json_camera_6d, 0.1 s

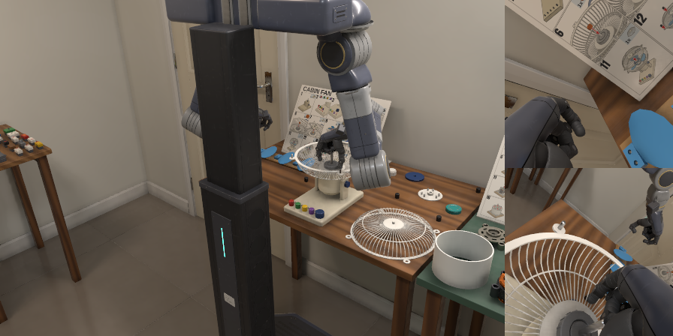R 258 -24 1527, 1 88 48, -72 -33 61, 44, tips 15 5 124, 15 84 125, 6 44 74, -10 40 66, -21 39 60. L 30 -148 1933, -14 78 61, -72 35 -61, 27, tips 16 -18 106, 16 -76 107, 7 -44 74, -10 -40 66, -22 -39 59. Base. Camera 811, -6 -90 -44
{"right": {"position": [0.258, -0.024, 1.527], "rotation": [-0.690, 0.353, -0.632, -0.723, -0.327, 0.608], "gripper": 0.044, "thumb": [0.015, 0.005, 0.124], "index": [0.015, 0.084, 0.125], "middle": [0.006, 0.044, 0.074], "ring": [-0.010, 0.040, 0.066], "little": [-0.021, 0.039, 0.060]}, "left": {"position": [0.030, -0.148, 1.933], "rotation": [0.684, 0.524, -0.508, -0.716, 0.347, -0.605], "gripper": 0.027, "thumb": [0.016, -0.018, 0.106], "index": [0.016, -0.076, 0.107], "middle": [0.007, -0.044, 0.074], "ring": [-0.010, -0.040, 0.066], "little": [-0.022, -0.039, 0.059]}, "base": [0.000, 0.000, 0.000]}

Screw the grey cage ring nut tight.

{"right": {"position": [0.258, -0.024, 1.528], "rotation": [-0.691, 0.345, -0.636, -0.723, -0.325, 0.610], "gripper": 0.039, "thumb": [0.015, 0.010, 0.124], "index": [0.015, 0.084, 0.125], "middle": [0.006, 0.044, 0.074], "ring": [-0.010, 0.040, 0.066], "little": [-0.021, 0.039, 0.060]}, "left": {"position": [0.030, -0.148, 1.933], "rotation": [0.684, 0.524, -0.508, -0.716, 0.347, -0.606], "gripper": 0.027, "thumb": [0.016, -0.018, 0.106], "index": [0.016, -0.076, 0.107], "middle": [0.007, -0.044, 0.074], "ring": [-0.010, -0.040, 0.067], "little": [-0.021, -0.040, 0.059]}, "base": [0.000, 0.000, 0.000]}
